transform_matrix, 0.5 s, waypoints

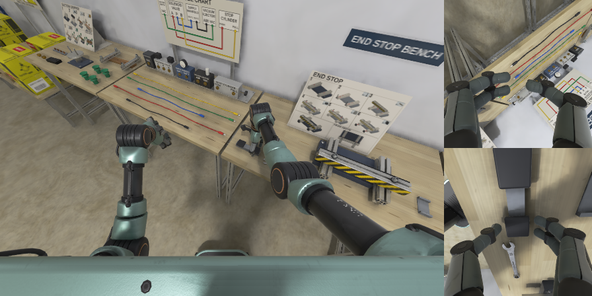R 615 -170 882, -5 -9 -99, 86 -50 0, 54, tips 0 -37 145, 12 34 146, -12 35 146. L 592 250 1037, 70 2 -72, 61 50 61, 23, tips 0 20 130, 12 -19 131, -12 -19 130. Base. Head 0 54. Camera 127 0 1572, 58 0 -81, 0 -100 0
right matrix: 0.500 0.864 -0.052 0.615 0.860 -0.503 -0.092 -0.170 -0.106 0.001 -0.994 0.882; gripper: 0.054; thumb: 0.000 -0.037 0.145; index: 0.012 0.034 0.146; middle: -0.012 0.035 0.146
left matrix: -0.372 0.615 0.696 0.592 0.865 0.501 0.020 0.250 -0.336 0.610 -0.718 1.037; gripper: 0.023; thumb: 0.000 0.020 0.130; index: 0.012 -0.019 0.131; middle: -0.012 -0.019 0.130
base: 0.000 0.000 0.000
head: -0.001 0.948

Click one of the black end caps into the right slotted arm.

right matrix: 0.500 0.864 -0.050 0.615 0.860 -0.503 -0.092 -0.170 -0.105 0.003 -0.995 0.883; gripper: 0.044; thumb: 0.000 -0.032 0.145; index: 0.012 0.029 0.146; middle: -0.012 0.030 0.146
left matrix: -0.372 0.615 0.696 0.592 0.866 0.500 0.021 0.250 -0.335 0.610 -0.718 1.037; thumb: 0.000 0.021 0.130
head: -0.003 0.947
